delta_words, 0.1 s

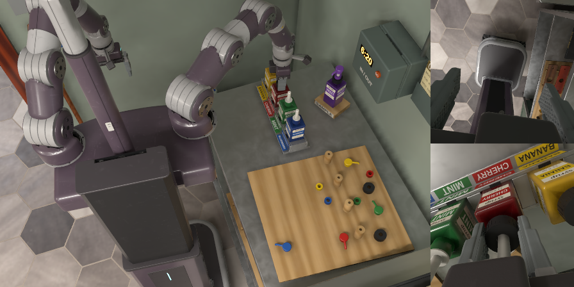R 144 1354 1135, 0 100 0, -5 0 100, 37. L -441 1175 1061, 0 100 0, 98 0 19, 94. Base. Camera 1511, -7 84 54, 100 8 0

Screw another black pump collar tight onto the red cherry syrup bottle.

R away 1 cw 29 close 3 L right 0 B500500500
